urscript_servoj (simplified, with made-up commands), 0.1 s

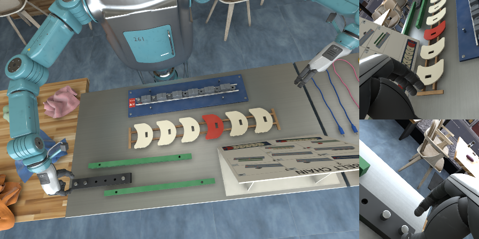R joints 86 44 -80 58 71 -51 19, 687 -370 65, 0 0 -100, 100 0 0, 19, tips 15 23 124, 15 71 125, 7 43 74. L joints 61 86 -44 67 120 -86 -74, 415 571 154, 0 0 -100, -58 81 0, 56, tips 15 -11 124, 21 -82 126, 4 -83 125. Torso joints 280. Base. Camera 755 119 736, -38 -5 -93, 11 99 -10
right: servoj([1.5004, 0.7595, -1.3918, 1.0203, 1.2322, -0.8891, 0.3261])
right: rq_move(204)
right: set_thumb([0.015, 0.023, 0.124])
right: set_index([0.015, 0.071, 0.125])
right: set_middle([0.007, 0.043, 0.074])
left: servoj([1.0593, 1.5028, -0.7655, 1.1637, 2.0944, -1.5095, -1.2922])
left: rq_move(106)
left: set_thumb([0.015, -0.011, 0.124])
left: set_index([0.021, -0.082, 0.126])
left: set_middle([0.004, -0.083, 0.125])
set_torso([0.280])
set_base([0.000, 0.000, 0.0000])

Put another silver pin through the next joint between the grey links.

right: servoj([1.4755, 0.7395, -1.3876, 0.9736, 1.2355, -0.8564, 0.3001])
right: set_index([0.015, 0.070, 0.125])
left: rq_move(105)
